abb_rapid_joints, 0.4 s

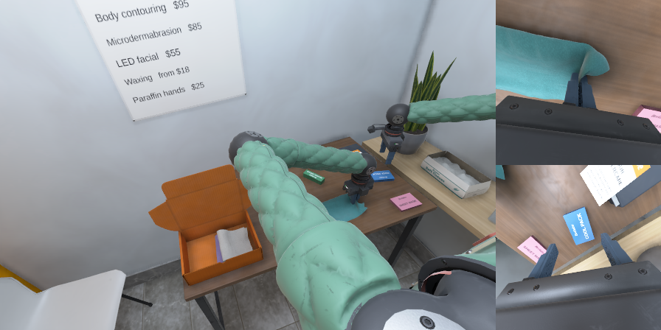R joints 71 71 -90 108 78 -75 -21, 677 -472 136, 0 0 -100, 87 -50 0, 76. L joints 82 -1 -117 91 80 -64 91, 599 -254 25, 0 1 -100, -10 -100 -1, 3. Torso joints 808. Base. Camera 100 354 856, 74 -22 -64, -38 -92 -12
T_ROB_R: MoveAbsJ [70.7,70.9,-89.5,108.5,77.7,-75.2,-21.1], vmax, fine, tool0;
T_ROB_R: g_MoveTo 75.8;
T_ROB_L: MoveAbsJ [81.8,-1.3,-116.5,90.8,80.0,-64.5,90.9], vmax, fine, tool0;
T_ROB_L: g_MoveTo 2.9;
Set_torso [807.8];
Set_base [0.0,0.0,0.0];

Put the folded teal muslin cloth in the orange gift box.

T_ROB_R: MoveAbsJ [70.8,71.0,-89.5,108.6,77.7,-75.2,-21.1], vmax, fine, tool0;
T_ROB_L: MoveAbsJ [85.5,1.4,-114.3,95.9,82.3,-65.9,91.4], vmax, fine, tool0;
T_ROB_L: g_MoveTo 5.3;
Set_torso [806.8];
